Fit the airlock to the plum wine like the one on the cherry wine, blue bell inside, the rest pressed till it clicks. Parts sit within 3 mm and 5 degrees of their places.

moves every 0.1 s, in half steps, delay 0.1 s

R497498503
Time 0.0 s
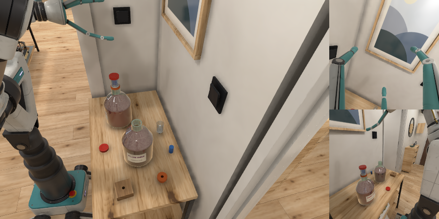C543 R449569456591507541540511409175t500404700i583548700m417548700e425533355

R504504500499500502500
R514514497497500507500
R536532491494500515500t500506500i495497500m505497500
R557552483490498524500t500512500i490494500m510494500
R574570473488498529500t500512500i490494500m510494500
R585580464487498536500t500511500i491495500m509495500
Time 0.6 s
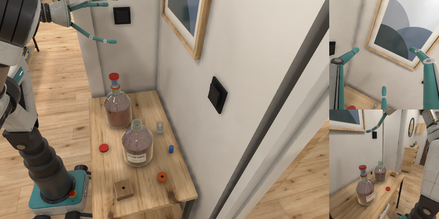C543 R455576455590517541540511409160t500414700i575543700m425543700e433539349

R584586455486498538500t500511500i490495500m510495500
R580588449486498538500t500511500i490495500m509495500
R572590442484496537500t500511500i491495500m509495500e546580407
R564592436484498537500t500511500i491494500m509494500
R556592430486498538500t500511500i491494500m509494500
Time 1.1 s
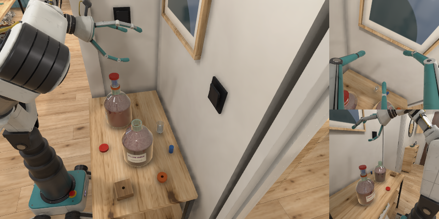C543 R472596444581543539538512408126t500432700i560535700m439535700e444555331

R549594425486498538500t500511500i490494500m510494500
R540594419486498538500t500511500i490495500m510495500
R533594416484498537500t500511500i490495500m510495500
R524594417484498537500t500512500i490494500m510494500
R522596418485498535500t500512500i490494500m510494500e492572421
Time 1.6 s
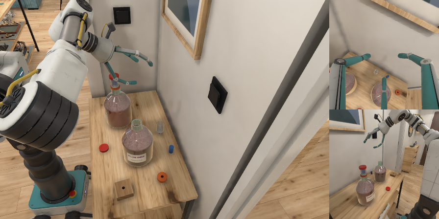C543 R481617427566567535536513408089t500450700i545526700m455526700e448572313

R526600422486498533500t500505500i490494500m510494500
R533602427485500531500t500505500i496497500m504498500
R538608431483500530500t500502500
R541610435484500528500t500510498i491495498m510495498
R542610435484500528500t500501500i498500500m501499500
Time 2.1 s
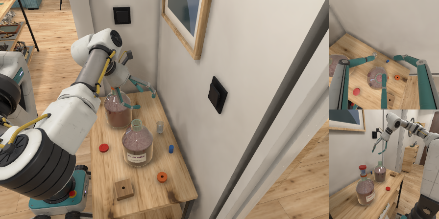C543 R486637412550582528534511407068t500460700i535520700m465521700e447583304

R542610435484500528500m500499500e498554473
R544610436484500528500i504502501m496502501
R544612436485500526500t500499500m499501500
R544612436485500526500
R544612436485500526500
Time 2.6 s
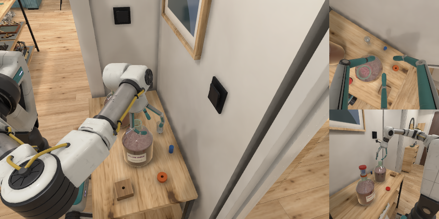C543 R494661398532593518532507406064t500462700i533519700m467519700e448595299

R544612436485500526500
R543612438485500526500
R543612438483500525500
R543612438483500525500e522544525
R539608445486500522500e521542526
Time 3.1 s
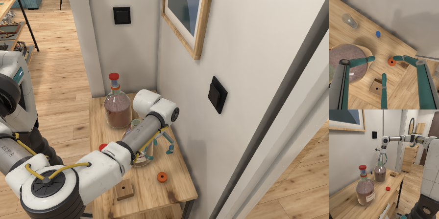C543 R503685384513599508531504405064t500462700i533519700m467519699e450605301

R530602454489500517500
R520582469493500510500
R509560484496500505500
R502536494
hold
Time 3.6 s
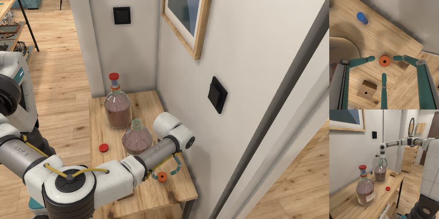C543 R508706374500600501531501405064t500462700i533519700m467519699e454613305

hold
hold
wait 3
R497496503
R497494503
hold
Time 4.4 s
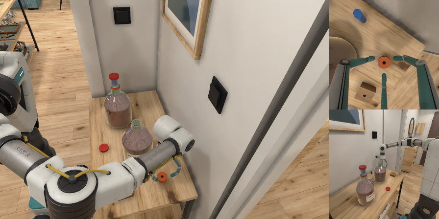C543 R508708374500600500531500405064t500462700i533519700m467519699e454614306

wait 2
R497498503
R496504500
R494510500
R494524498499502502500
R495532496t500503500i497499500m502499500
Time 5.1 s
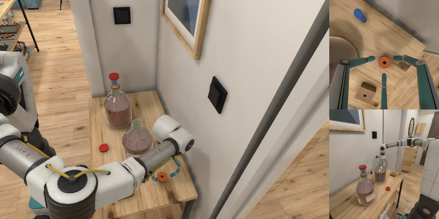C543 R508709374500600500531500405064t500462700i533519700m467519699e454615305

R496534498t500509500i492496500m507496500
R496526498t500512500i489494500m510494500
R497516501t500505500i491494500m510494500
R497506501t500510498i488492497m512493497
Rt500522493i474485490m526485490
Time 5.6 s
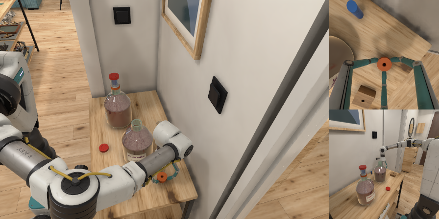C543 R507715373499600500530500405042t500472700i524514700m476514700e454617306

R497498503t500531488i462478482m538479483
R497490501t500528490i464480484m535480485
R499478502t500525491
R499452502t500525492i463479483m536479484
R499432502
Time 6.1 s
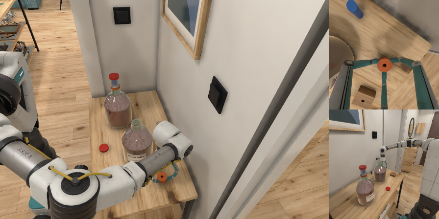C543 R507713373499600500530500405037t500477697i522513699m477513699e454616306

R497426501
R497436501
R497458503
hold
hold
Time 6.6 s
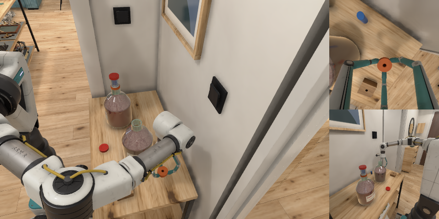C543 R507702373500600500530500405037t500477698i522513699m477513699e453612304

hold
hold
R493484506i462480483m537480484
R486470512
R475442524e498470499
R464418533498500499500
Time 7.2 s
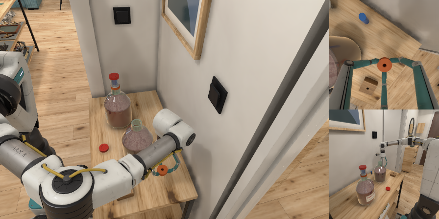C543 R507700374499600500531500405037t500477698i522513699m477513699e453611304

R457398540
R453388545
R450384546
R447382547
R447384547
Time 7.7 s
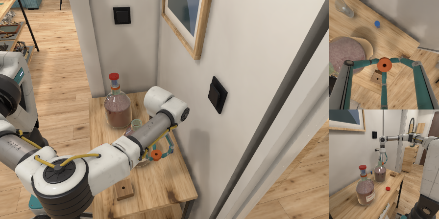C543 R498678382500600499531499405037t500477698i522513699m477513699e453600306

R449386550t500524492i462481483m537481484e500446520
R445392557
R442398565500500500500
R438410574
R439422578m538481483
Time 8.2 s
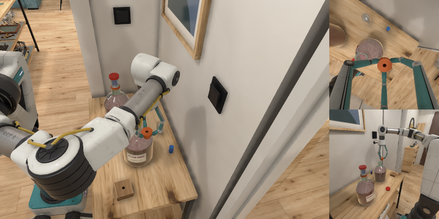C543 R488658392500600500531499405037t500477697i522514699m477513699e454591311

R446444573
R455468559
R471492538i461480482
R485506520
R492508508
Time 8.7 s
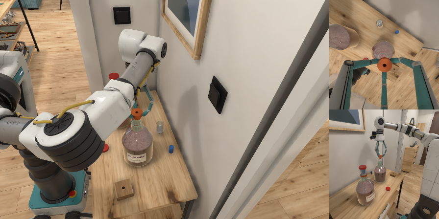C543 R478647406500600499530499405037t500477697i522514699m478514699e457585321

hold
Rm539482483
hold
hold
R497504501i461481483
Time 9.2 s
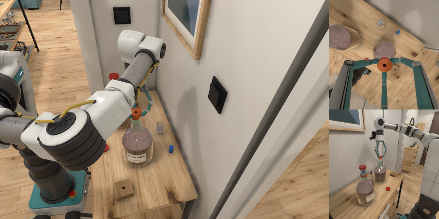C543 R477649406500600500530500405037t500477697i522514699m478514699e457585321

R497512501
R497524501e499506493
R497530501e499510491
R499532502
R499530502
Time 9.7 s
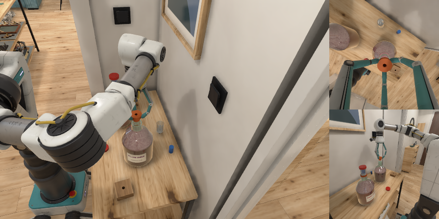C543 R477652406500600500531500405037t500477697i522514699m478514699e457586320

R497526501
R497522503
R497522503t500523493i461482483m539482483
R497524501
R497522501
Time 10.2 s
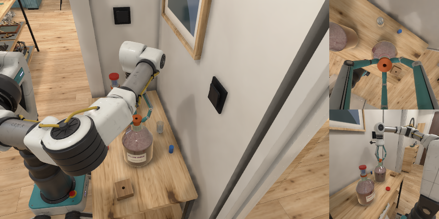C543 R478658406500600500530500405037t500477697i522514699m478514699e458588320

R497518501i461483483m538483484
hold
hold
hold
R499506502
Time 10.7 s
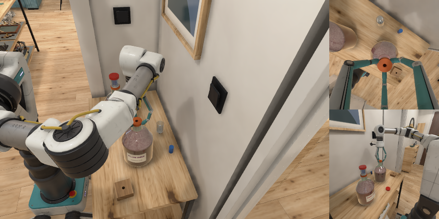C543 R477661406500600500531499405037t500477697i522514699m478514699e458590320

R499512502
R499514502t500522494m538484484
R499516502
hold
hold
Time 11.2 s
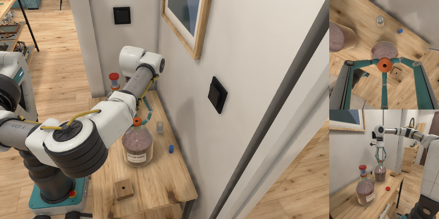C543 R477662406500600500531499405037t500478698i522515699m478515698e458590320

R498506499500500500500t500522493i460482483m539482484
R498500499
R498496499
R498494499t500523493i459481482m541481482
hold
R497496501
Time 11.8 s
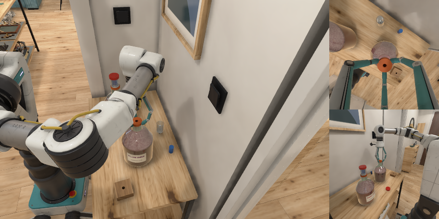C543 R478661406500600499531499405037t500477698i522514699m478514698e458590320

Rt500523493i460482482m540483483
hold
Rt500522493m539483484
hold
Rt500511497i479491493m521491494
R497498501t500501500i500500501m501500500
Rt500499500i501500500m499500500
Rt500499500i501501500m499501500
R499500502t500499500i501501500m499501500
Rt500498500i501501500m498501500
Rt500489500i507504500m492504500
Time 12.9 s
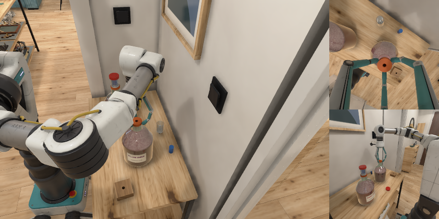C543 R478661406500600500531500405043t500474698i525515699m475515699e458590320

Rt500488501i508504500m492504501
hold
Ri503501500
R497496501
R497486501
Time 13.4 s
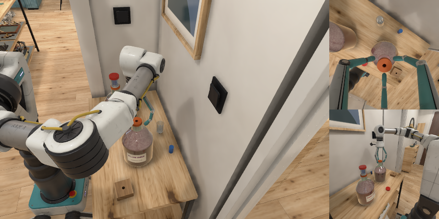C543 R478661406500600500530500405063t500462699i532519699m467520700e458590320

R497474503501500498500
R501458509504500495500
R505450519507502490500t500501500i499499500m501499500
R514454534512504481500i500499500
R521466548518506473500
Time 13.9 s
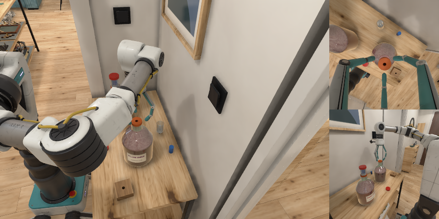C543 R479655408504600502530501405062t500462699i532519699m467519700e457588319

R525480558523506466500e492486492
R528486562526506463500
R529490564527506461500
R529494564526506463500
R532510563521508472500
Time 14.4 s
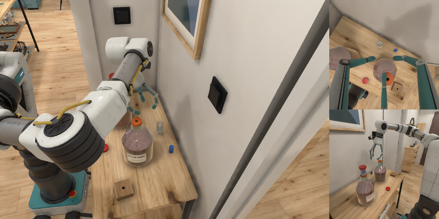C543 R487651422530593519527511404062t500463699i533518699m468519700e457585320

R531530561514508482500
R533560555503508497500
R533586551495508511500
R534606547490508524500
R533616544486506529500
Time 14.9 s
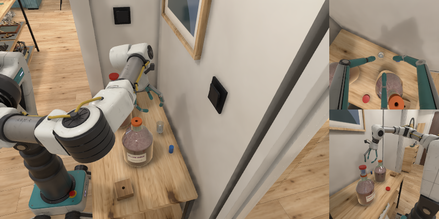C543 R495664433532593519521513403062t500463699i533518699m468519700e462591331

R534620543485506531500e533566588
R530618541486506529500
R526612535488506523500
R521598528490504518500
R514574519
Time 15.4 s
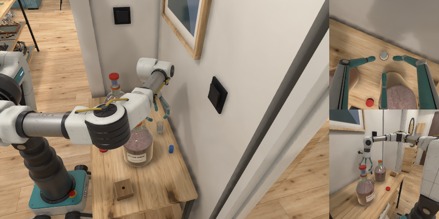C543 R500686439514598509515507401062t500463699i533518699m468519700e467602346

R506548511498502504500
R502526505
hold
hold
hold
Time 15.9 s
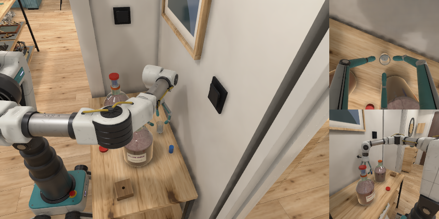C543 R501695441511599508514506401062t500463699i533518699m468519700e468608351

hold
R499502502
R499510502
R501524503
R503534503
R505542504
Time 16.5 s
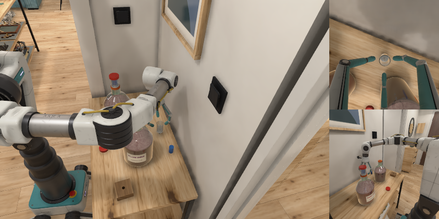C543 R501697441512599508514506401062t500463699i533518699m468519700e468609351

R505546504
R505546504
R503544503t500502500i498499500m503498500
R501536503t500508500i493496500m508495500
R501526503t500512500i490494500m511494500
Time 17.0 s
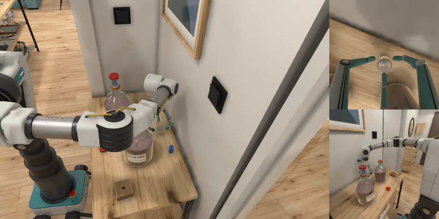C543 R503707442511599508514506401059t500464699i532518699m469518700e468615353

R501514503t500512500i490494500m510494500
R498506504t500505500i496498500m505497500
Rt500504500i496498500m503498500
Rt500507498i491495498m510494497
R497492501t500520494i475486491m526485490
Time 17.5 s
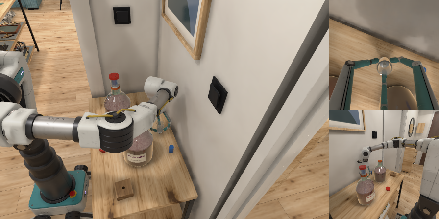C543 R503710442512599508514506401036t500476700i522513700m479512700e468617354

R497480501t500531488i462478482m539477481
R497454501t500528489i464479483m537478482
R497432501t500525491i466480485m534479484
R497426501t500523492i468481486m533479485
R499436502t500515496i476485491m525484490
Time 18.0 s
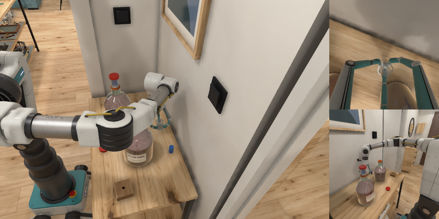C543 R503703442512599508514506401032t500479698i521512699m481512699e468614353

R497460501i476486491m524485490
R497478501
Rm524486490
hold
hold
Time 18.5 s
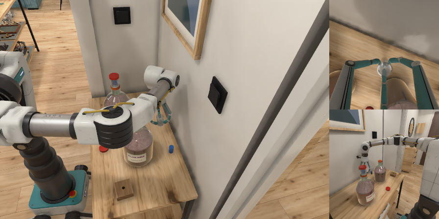C543 R503696442512599508514506401033t500478698i521512699m481512699e468610352

R495486496
R491470490497500501500
R483442478
R477416467497500503500e493454465
R470396459497500503500e489440454
R467386454496500505500
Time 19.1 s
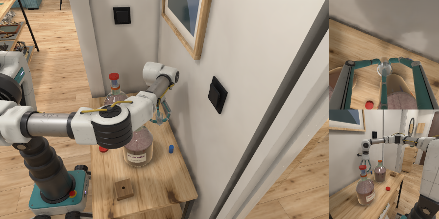C543 R501689439511599507514506401033t500478698i521512699m481512699e468605349

R466382453496500505500
R465382450496500505500t500517495i475486490m525486490
R463382450494500504500t500518494i473485489m527485489
R458386445494500504500t500519494i472484488m529484488
R452396439494500504500t500521493i470483487m530483487
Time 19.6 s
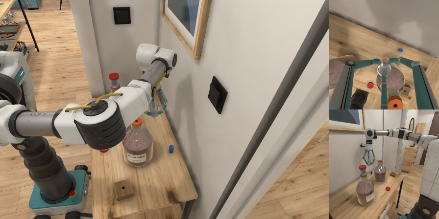C543 R494665428509599505514504401033t500478698i521512699m481512699e464593339

R444406431496500505500t500524492i466481485m534481485
R439416424496500505500
R437426423496500505500t500523492e466466431
R444446433i467481485m533481485
R453468447497500503500
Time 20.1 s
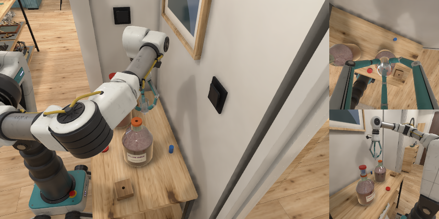C543 R484646413507600502514501401032t500479698i521512699m481512699e459584326

R470492468497500503500t500519494i471484488m529484488
R485506485t500515496i476487491m524487491
hold
hold
hold
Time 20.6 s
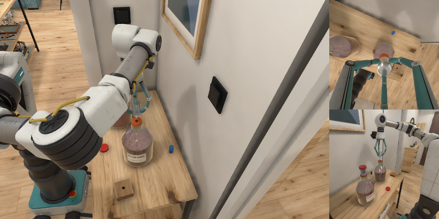C543 R478644406505600501514500401033t500478698i521512699m481512699e456582320

hold
R496506500499500502500
R496514500
R496522500498500504500
R497524501
R497524503
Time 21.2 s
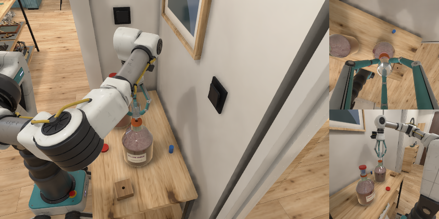C543 R477647406503600500514499401033t500478698i521512699m481512699e456584320

R497524503
R497526503
R497530501
R497528501
R497522501
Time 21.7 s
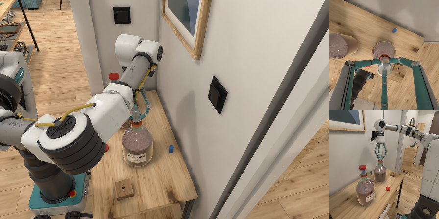C543 R477653406503600500514499401033t500478698i521512699m481512699e457587320

R497512501
hold
Ri474486490m525486490
Rt500519494i471484488m529484488
Rt500522493i468482486m532482486
Rt500523492i466482485m533482485
R497504501
R497510501
R497514501i465481484m534481484
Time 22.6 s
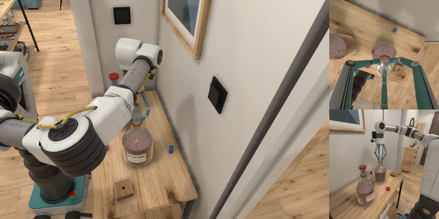C543 R477655406503600500514499401032t500479698i521512699m481512699e457588319

R497516501t500524492i464480483m535480484
R497516501t500525491i462479482m537479482
R497516501t500528490i459478480m539478481
R497512501t500531488i460477481m540476480
R497504501t500532487i458475479m542475478
R497500501t500533487i457475479m542474478
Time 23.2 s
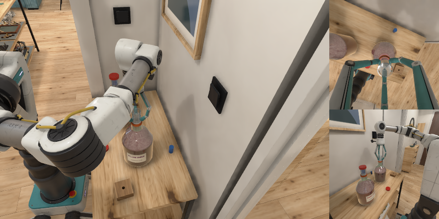C543 R477655406503600500514500401032t500479697i521512698m482512699e457588319

R497496501i456475478m543474477
Rt500534487
hold
hold
Rt500517495i477486492m523486491
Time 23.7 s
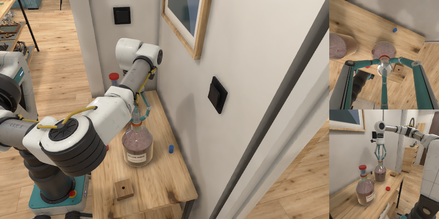C543 R477655406503600500514499401031t500479697i521512698m482512699e457588319

R497500501t500499500i500500501m500500501
Ri501500500m499500500
Rt500499500i501501500m499501500
Rt500499499i501501499m499501499
Rt500498500i501501500m498501500
Rt500490501i507504500m491505500
Rt500489502
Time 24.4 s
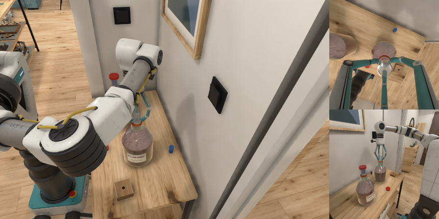C543 R477655406503600500514499401043t500473698i525514699m477515699e457588319

Rt500492501m493503500
hold
R497490501
R497478501
R497458501
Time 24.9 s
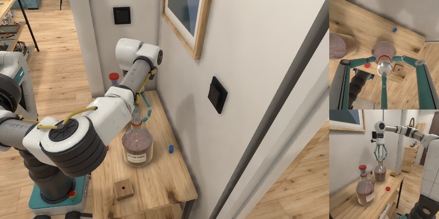C543 R477654406503600500514499401057t500465699i530517699m470518699e457588319

R497434501e489468500
R508428497500500494500t500504500i496498500m504498500
R524440489502498486500
R549472475503496477500t500504500m504498500
R575506460507494468500t500500501i500500501m500499500
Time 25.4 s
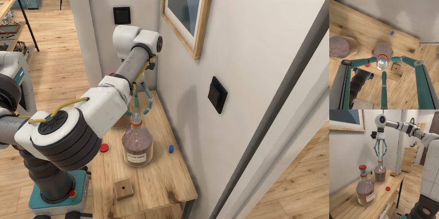C543 R480643405508600501514499401050t500468699i527516699m473516699e455582319

R593534450508492460500t500509498i488493497m512493497
R599548446510492455500t500502500i499499500m501499500
R600556449509492454500t500508498i491495498m509495498
R597560454509492458500t500497501i505503502m495503502
R583572472505492467500t500498501i503502501e484544456
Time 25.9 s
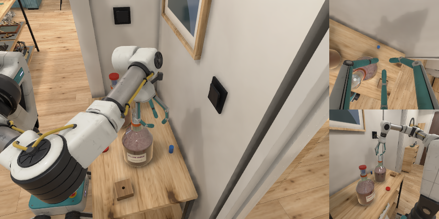C543 R501651395535594508520501402033t500476698i520511698m481511698e450588306

R564582499503492484500
R544596525498492499500
R528608547497492512500
R519616558494492519500
R515620563494494524500
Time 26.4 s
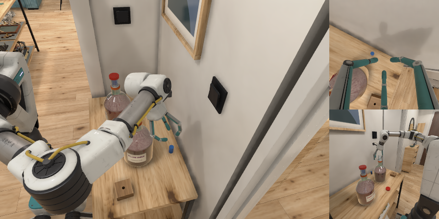C543 R514670397539591510525500403043t500472699i524514699m475514700e452597305

R512618564494494524500
R512620564494494524500e543556583
R513614557495494522500
R512606549495494517500
R509588534497496512500
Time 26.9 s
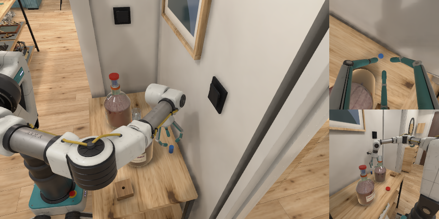C543 R516697410521598507530501405044t500472699i524514699m475514700e463610326

R507564520
R505538509
hold
hold
hold
